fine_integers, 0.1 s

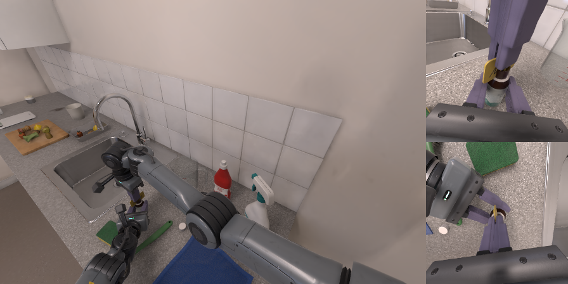R 721 -177 118, 0 0 -100, 99 15 0, 1. L 723 -181 55, 73 -58 -34, -62 -78 0, 34. Base. Camera 219 -64 693, 54 -59 -60, -74 -67 0
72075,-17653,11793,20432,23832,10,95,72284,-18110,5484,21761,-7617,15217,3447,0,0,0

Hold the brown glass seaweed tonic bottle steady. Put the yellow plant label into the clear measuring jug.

72128,-17599,13166,20369,23883,-46,6,72169,-17920,3937,22077,-7777,14821,0,-23,4,1
